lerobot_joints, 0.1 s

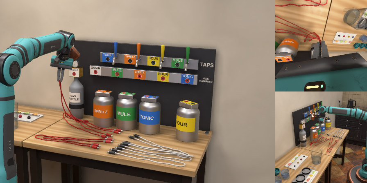R joints 13 1 88 12 85 -20, 682 -95 1074, 16 18 -97, -12 98 16, 5. Camera -1212 -557 1493, 97 2 -24, 3 -100 3
{"j1.pos": 13.0, "j2.pos": 0.5, "j3.pos": 87.9, "j4.pos": 12.3, "j5.pos": 84.7, "j6.pos": -19.6, "grip.pos": 4}

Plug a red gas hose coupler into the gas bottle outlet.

{"j1.pos": 13.9, "j2.pos": 4.0, "j3.pos": 78.7, "j4.pos": 12.7, "j5.pos": 92.3, "j6.pos": -18.8, "grip.pos": 0}
